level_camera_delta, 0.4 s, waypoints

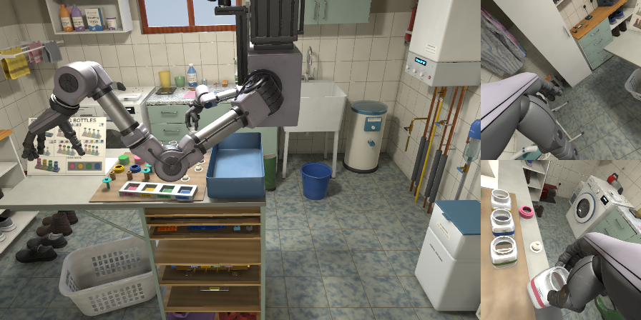R -291 709 1750, 4 98 -18, -71 15 69, 37, tips 15 21 124, 23 72 125, 5 73 125, -11 40 60, -27 37 54. L -496 380 794, 0 100 0, 100 0 -2, 96, tips 15 12 123, 26 -105 124, 5 -106 125, -16 -106 122, -40 -102 103. Base. Camera 851, -1 47 88, 100 3 0

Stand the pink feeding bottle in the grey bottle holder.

R482452473501490501485t501517497i499490498m500491498r500502496l500501498 L500500500500500500500 B500500500
